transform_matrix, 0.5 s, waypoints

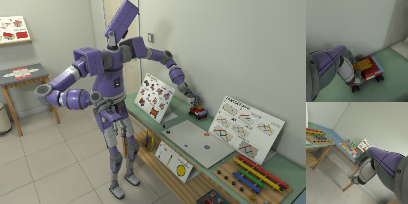R 457 -317 289, 40 -9 -91, 92 4 40, 42, tips 15 18 124, 24 75 125, 6 76 125, -10 40 66. L 401 517 65, 31 -9 -95, -23 -97 2, 16, tips 18 -25 106, 17 -67 108, 7 -44 63, -10 -43 57. Base. Camera 1218 -854 981, -61 63 -48, 72 69 -1
right matrix: 0.002 0.917 0.399 0.457 0.995 0.038 -0.093 -0.317 -0.100 0.398 -0.912 0.289; gripper: 0.042; thumb: 0.015 0.018 0.124; index: 0.024 0.075 0.125; middle: 0.006 0.076 0.125; ring: -0.010 0.040 0.066
left matrix: 0.920 -0.234 0.314 0.401 -0.216 -0.972 -0.091 0.517 0.326 0.015 -0.945 0.065; gripper: 0.016; thumb: 0.018 -0.025 0.106; index: 0.017 -0.067 0.108; middle: 0.007 -0.044 0.063; ring: -0.010 -0.043 0.057
base: 0.000 0.000 0.000

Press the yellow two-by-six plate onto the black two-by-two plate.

right matrix: 0.002 0.917 0.400 0.457 0.995 0.038 -0.093 -0.317 -0.101 0.398 -0.912 0.290
left matrix: 0.921 -0.232 0.313 0.397 -0.215 -0.973 -0.089 0.515 0.325 0.015 -0.946 0.053; gripper: 0.000; thumb: 0.020 -0.048 0.095; index: 0.023 -0.042 0.093; middle: 0.007 -0.044 0.064; ring: -0.010 -0.042 0.057
